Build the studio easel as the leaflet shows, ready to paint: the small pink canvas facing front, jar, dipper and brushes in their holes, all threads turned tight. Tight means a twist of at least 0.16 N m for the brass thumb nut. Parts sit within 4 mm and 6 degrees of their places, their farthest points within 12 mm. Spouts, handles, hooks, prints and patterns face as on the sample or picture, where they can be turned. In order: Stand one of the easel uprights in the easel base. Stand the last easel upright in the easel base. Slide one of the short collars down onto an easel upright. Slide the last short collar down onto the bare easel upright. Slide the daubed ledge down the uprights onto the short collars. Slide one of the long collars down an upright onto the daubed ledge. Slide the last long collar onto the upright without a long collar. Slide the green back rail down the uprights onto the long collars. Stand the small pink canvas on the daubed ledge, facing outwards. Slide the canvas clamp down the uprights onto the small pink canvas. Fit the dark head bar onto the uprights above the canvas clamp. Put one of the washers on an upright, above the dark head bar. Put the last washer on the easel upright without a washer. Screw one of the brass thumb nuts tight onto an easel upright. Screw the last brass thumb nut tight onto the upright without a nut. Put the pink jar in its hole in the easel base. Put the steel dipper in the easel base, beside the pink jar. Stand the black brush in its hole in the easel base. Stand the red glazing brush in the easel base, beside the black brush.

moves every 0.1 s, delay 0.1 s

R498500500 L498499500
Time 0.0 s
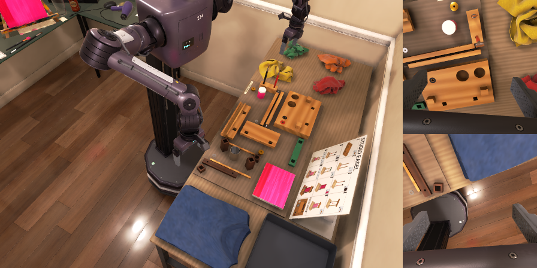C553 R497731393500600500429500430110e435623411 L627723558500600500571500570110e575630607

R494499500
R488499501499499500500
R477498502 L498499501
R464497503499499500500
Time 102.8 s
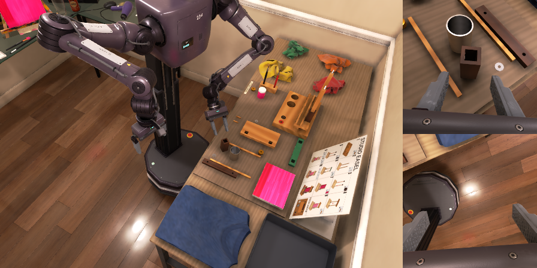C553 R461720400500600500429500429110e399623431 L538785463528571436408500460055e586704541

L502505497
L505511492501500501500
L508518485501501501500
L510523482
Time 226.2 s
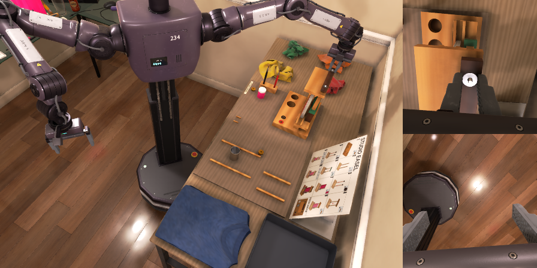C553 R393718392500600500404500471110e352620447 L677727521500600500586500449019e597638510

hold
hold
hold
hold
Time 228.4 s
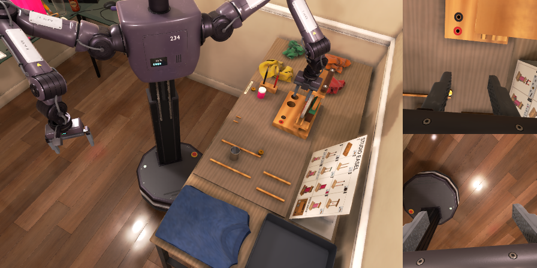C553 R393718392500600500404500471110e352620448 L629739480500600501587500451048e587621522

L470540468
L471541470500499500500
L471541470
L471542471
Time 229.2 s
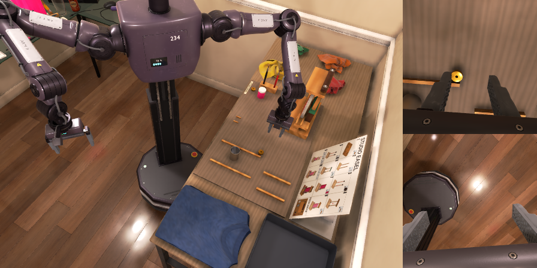C553 R393718392500600500404500471110e352620448 L602777454500600500588500452048e597660514

L475534480
L481524486
L488515493
L494507498
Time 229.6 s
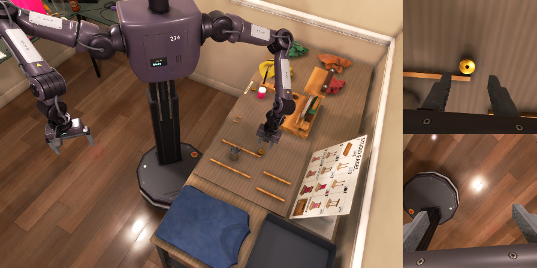C553 R393718392500600500404500471110e352620448 L592791446500600500588500452048e595678508

hold
hold
hold
hold
hold
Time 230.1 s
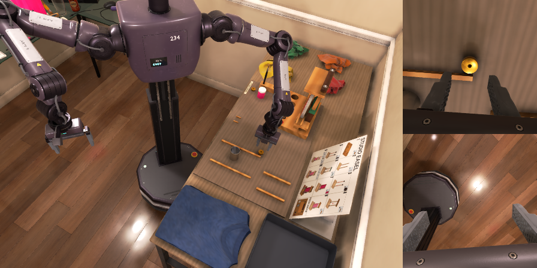C553 R393718392500600500404500471110e352620448 L591792446500600500588500452048e594680508

L501499501
hold
hold
L500500500
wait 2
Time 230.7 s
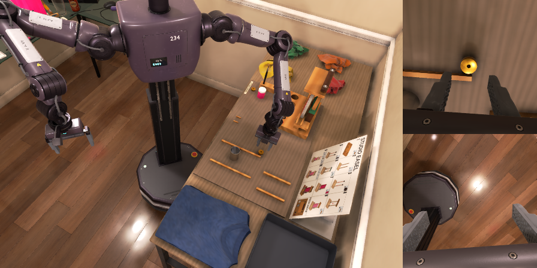C553 R393718392500600500404500471110e352620448 L592792445500600500588500452048e594680508

L499505502
L499512502
L499520502
L499524502
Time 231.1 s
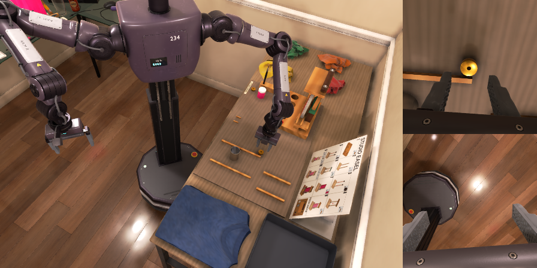C553 R393718392500600500404500471110e352620448 L592795446500600500588500452048e594682507

L499522502
L499516501
L499510501
L499505501500499500500
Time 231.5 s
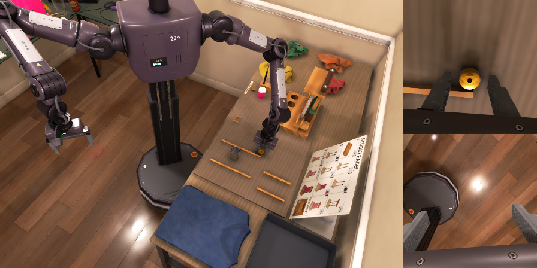C553 R393718392500600500404500471110e352620448 L591804446500600500588500452048e591688505

L500502501
hold
hold
L499499501500500500460
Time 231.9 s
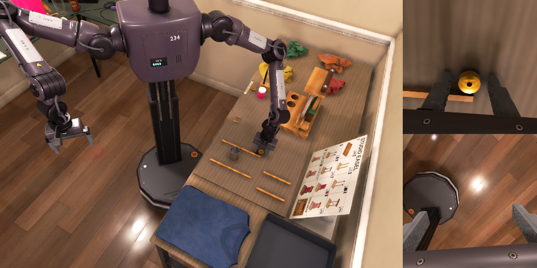C553 R393718392500600500404500471110e352620448 L591806446500600500588500453048e591689505

L499499501500500500460
L500500501500500500460
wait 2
L499499501500500500461
hold
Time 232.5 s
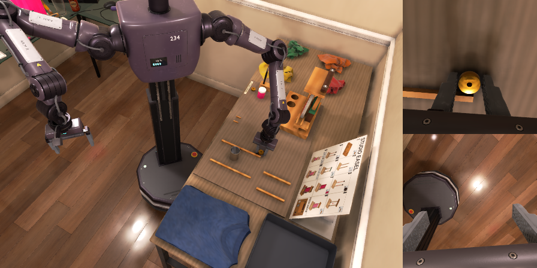C553 R393718392500600500404500471110e352620448 L591806446500600500588500453027e591689505

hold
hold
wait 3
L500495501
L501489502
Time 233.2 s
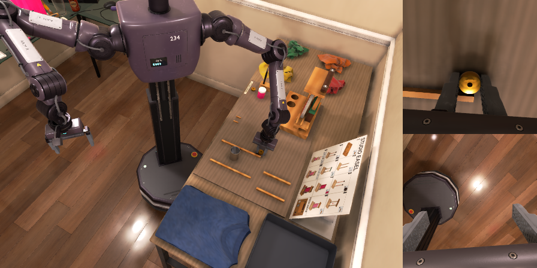C553 R393718392500600500404500471110e352620448 L591806446500600500588500453027e591689505

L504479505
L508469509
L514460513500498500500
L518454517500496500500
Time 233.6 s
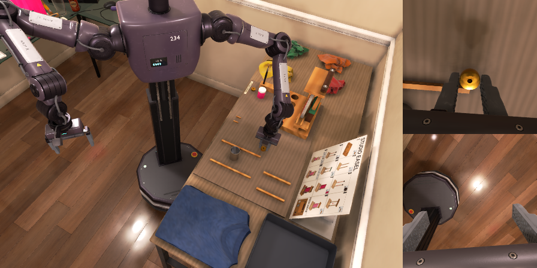C553 R393718392500600500404500471110e352620448 L594795449500600500588500453028e593682508

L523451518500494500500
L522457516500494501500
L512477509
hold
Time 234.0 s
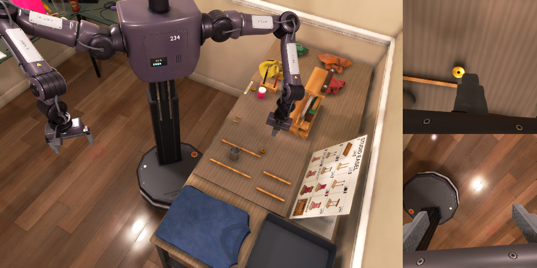C553 R393718392500600500404500471110e352620448 L604776455500600500592500460000e597662513

hold
L495506498500501500540
L489515494500503500540
L483526489500505499540
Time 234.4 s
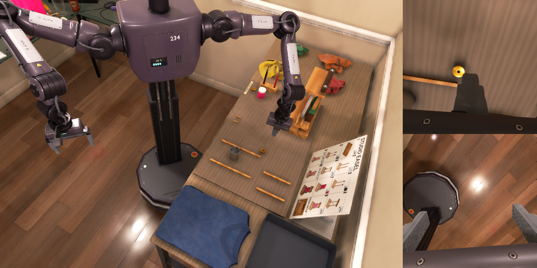C553 R393718392500600500404500471110e352620448 L602778454499600500591501459000e597662513

L479533485500506499540
L482529487500504500538
L488520492500503500500
L494509497
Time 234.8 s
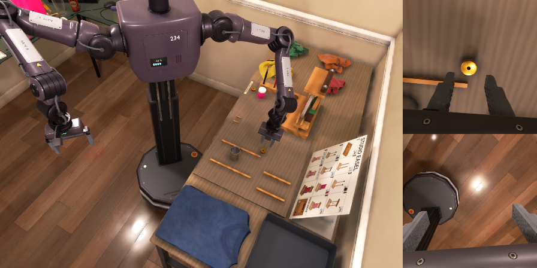C553 R393718392500600500404500471110e352620448 L595791449499600500588501453046e595677510

L498502500
hold
hold
L500505500
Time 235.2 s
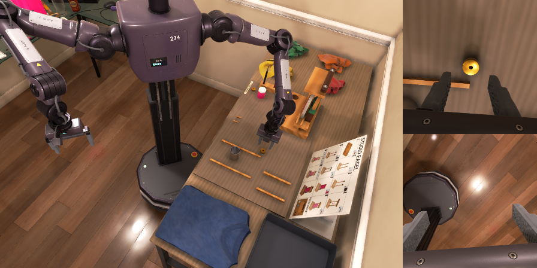C553 R393718392500600500404500471110e352620448 L594792448500600500588500452048e594679509

L500512500
L500519501
L501523501499500499500
L500521501
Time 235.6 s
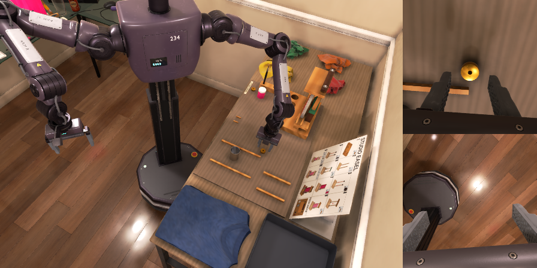C553 R393718392500600500404500471110e352620448 L594799448500600500588500452048e593683508

L500516501
L500510501
L499505501
L499502501
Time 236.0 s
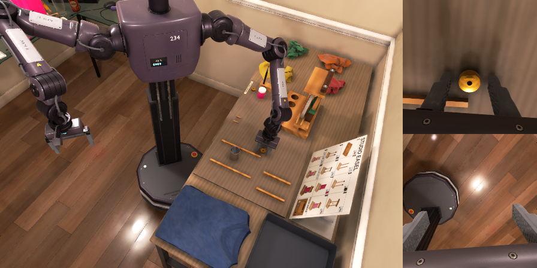C553 R393718392500600500404500471110e352620448 L594805448500600499588499452048e591688506

hold
hold
L500499500500500500460
L500499500500500500460
L500499501500500500460
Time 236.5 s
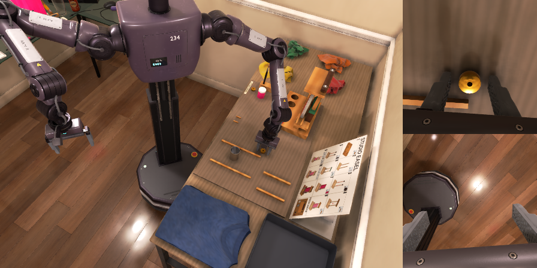C553 R393718392500600500404500471110e352620448 L594806448500600499588499452048e591688506

hold
L499500501500500500464
hold
hold
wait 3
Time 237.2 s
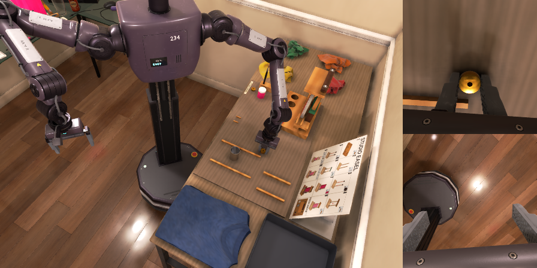C553 R393718392500600500404500471110e352620448 L594806448500600500588499452027e591688506

hold
L500495501
L501488501500499500500
L506474504500498501500
L511462507501496502500
L518453511502494503500
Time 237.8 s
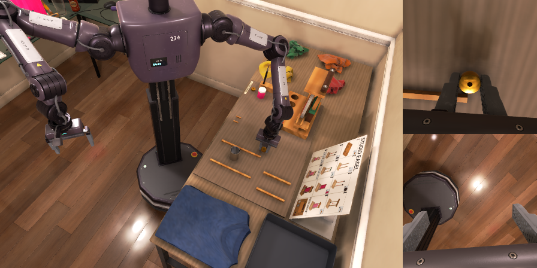C553 R393718392500600500404500471110e352620448 L595800449500600500588500453027e593684508

L524448514502492503500
L529447516502490504500
L531448517503489504500
L533448518503489502500
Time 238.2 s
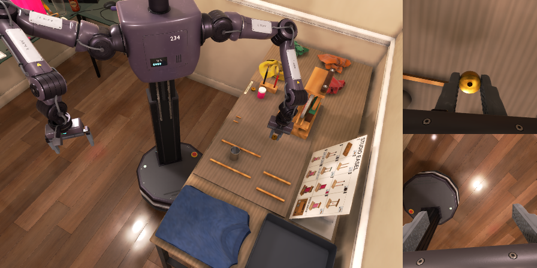C553 R393718392500600500404500471110e352620448 L606778454495600502593505464027e597667512

L533448519502489501500
L533449521501490500500
L533450523500490499500
L532451526500491499500
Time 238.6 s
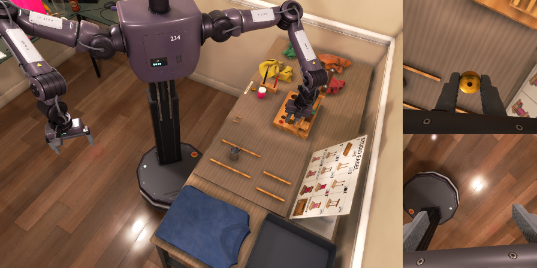C553 R393718392500600500404500471110e352620448 L621756461493600504598508480027e597649515

L532453528500492498500e491470509
L533455531499493497500e489472510
L533458534498494496500e489475509
L533465534498495496500
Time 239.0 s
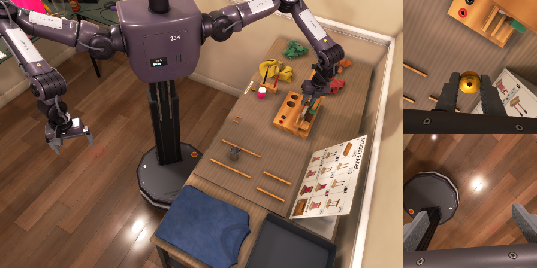C553 R393718392500600500404500471110e352620448 L637735472495600502600505493027e593633520

L531473531499496497500
L524484524500498498500
L515492515500499498500
L507497507
